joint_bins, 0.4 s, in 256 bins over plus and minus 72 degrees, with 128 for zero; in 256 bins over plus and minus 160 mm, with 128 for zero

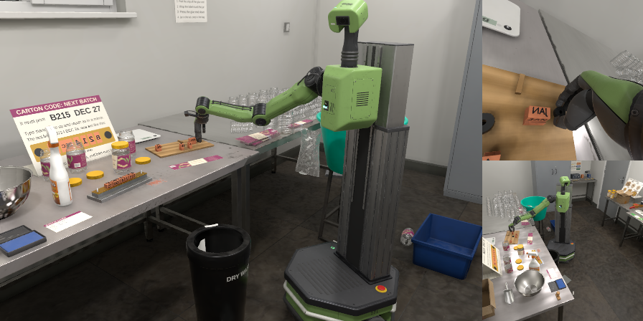R joints 34 45 64 -96 74, 485 -625 26, 0 0 -100, -18 -98 0, 19, tips 15 28 125, 24 62 126, 6 62 126, -10 40 67. Torso joints 572. Base. Camera 1043 1327 614, -35 -87 -33, -93 38 -1

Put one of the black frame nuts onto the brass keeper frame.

129 129 129 126 127 6 130 140 125 127 122 126 128 127 127 128 128 124 128 128 128 128
